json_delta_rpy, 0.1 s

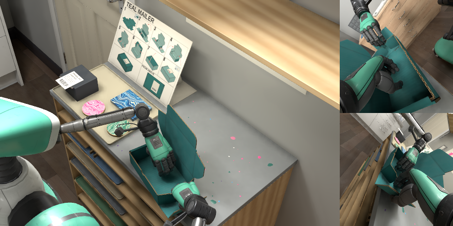R 470 -137 869, 26 15 -95, 20 96 20, 30, tips 14 23 125, 21 68 126, 4 69 126, -12 69 122, -28 71 109. L 521 48 838, 9 -4 -100, 21 98 -2, 31, tips 16 -26 124, 21 -72 125, 4 -72 125, -13 -73 121, -27 -75 109. Base. Camera -103 -717 2083, 47 53 -70, 75 -66 1

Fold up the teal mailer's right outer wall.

{"right": {"position": {"x": 0.9, "y": 1.9, "z": -1.2}, "rotation": {"roll": -0.7, "pitch": 0.0, "yaw": 0.1}, "grip": 0.53, "thumb": {"thumb_x": -0.1, "thumb_y": -7.7, "thumb_z": 0.3}, "index": {"index_x": 0.1, "index_y": 5.7, "index_z": 0.0}, "middle": {"middle_x": 0.0, "middle_y": 5.7, "middle_z": 0.0}, "ring": {"ring_x": 0.0, "ring_y": 5.8, "ring_z": 0.0}, "little": {"little_x": 0.0, "little_y": 5.7, "little_z": -0.1}}, "left": {"grip": 0.36, "thumb": {"thumb_x": -0.3, "thumb_y": 0.9, "thumb_z": 0.0}}}
